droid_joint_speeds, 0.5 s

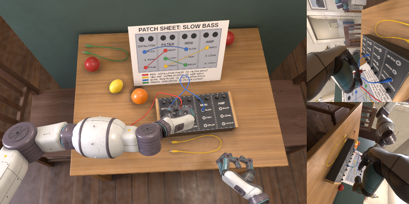R joints 48 49 -2 99 102 -53 -126, 805 -385 169, 93 16 -34, -17 98 0, 12, tips 24 36 134, 26 81 136, 9 54 92. L joints 98 17 -72 93 15 -60 -10, 898 -123 167, 79 30 -54, -35 94 1, 0, tips 25 -44 134, 27 -67 136, 9 -56 78. Torso joints 370. Base. Camera 535 -169 1154, 32 15 -94, 42 -91 0

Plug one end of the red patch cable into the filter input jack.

[0.00, 0.00, 0.00, 0.00, 0.00, 0.00, 0.00, 0.90, 0.000, 0.000, 0.000, 0.000, 0.000, 0.000, 0.000, 0.000, 0.000, -0.11, -0.11, -0.05, -0.25, -0.21, 0.23, 0.00, 1.00, -0.001, 0.002, 0.001, 0.000, 0.000, 0.000, 0.000, 0.000, 0.000, 0.000, 0.000, 0.000, 0.000]
